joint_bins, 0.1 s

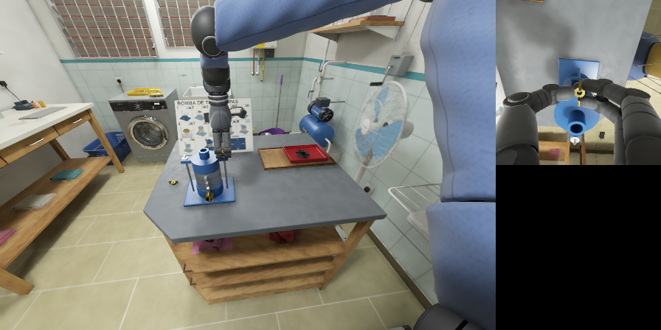R joints 134 23 -115 111 -69 34 0, 666 -37 188, 0 1 -100, -100 6 0, 7, tips 0 -17 158, 15 13 160, -15 13 161. Torso joints 495. Base. Head -12 36. Camera 141 -21 507, 80 -16 -58, -20 -98 0

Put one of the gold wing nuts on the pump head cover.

128 128 128 128 128 127 129 0 128 127 128 128 129 128 128 128 128 128 128 128 128 128 128
